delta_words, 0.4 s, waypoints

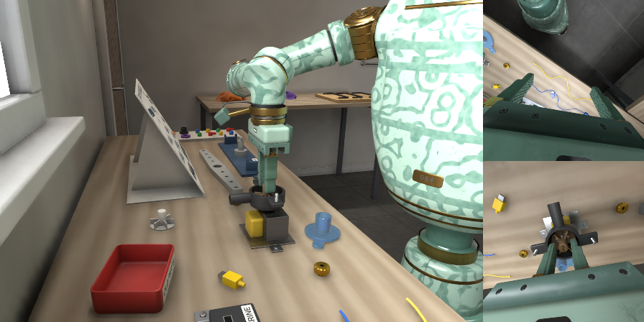R 51 254 667, 1 100 0, -24 1 97, 28. L 379 80 375, 1 100 1, 60 0 -80, 110. Base. Camera 366, 0 30 95, 100 0 0

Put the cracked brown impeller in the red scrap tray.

R right 1 down 7 tipaway 0 close 28 L right 0 B500500500
